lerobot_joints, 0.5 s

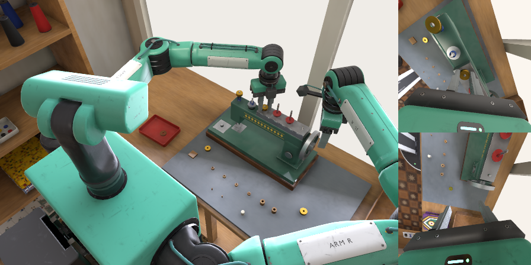R joints 103 41 -94 93 -80 94 -61, 625 -218 334, 0 0 -100, 91 40 0, 68. L joints 93 14 -92 72 93 -90 -70, 682 23 259, -1 0 -100, 79 -61 -1, 23. Torso joints 736. Base. Camera -33 -382 1068, 44 47 -76, 68 -73 -6
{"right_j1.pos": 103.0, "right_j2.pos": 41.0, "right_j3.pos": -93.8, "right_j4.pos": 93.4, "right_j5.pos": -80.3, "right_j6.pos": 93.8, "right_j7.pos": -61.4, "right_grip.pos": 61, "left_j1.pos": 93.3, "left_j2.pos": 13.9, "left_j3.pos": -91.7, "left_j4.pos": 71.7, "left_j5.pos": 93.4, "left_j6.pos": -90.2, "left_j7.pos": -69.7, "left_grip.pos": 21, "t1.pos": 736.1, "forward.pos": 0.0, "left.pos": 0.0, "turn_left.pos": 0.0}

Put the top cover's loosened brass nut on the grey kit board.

{"right_j1.pos": 103.1, "right_j2.pos": 41.0, "right_j3.pos": -93.8, "right_j4.pos": 93.4, "right_j5.pos": -80.2, "right_j6.pos": 93.9, "right_j7.pos": -61.4, "right_grip.pos": 61, "left_j1.pos": 94.5, "left_j2.pos": 14.0, "left_j3.pos": -93.4, "left_j4.pos": 72.0, "left_j5.pos": 94.8, "left_j6.pos": -89.1, "left_j7.pos": -4.8, "left_grip.pos": 0, "t1.pos": 734.6, "forward.pos": -0.1, "left.pos": 0.1, "turn_left.pos": 0.0}
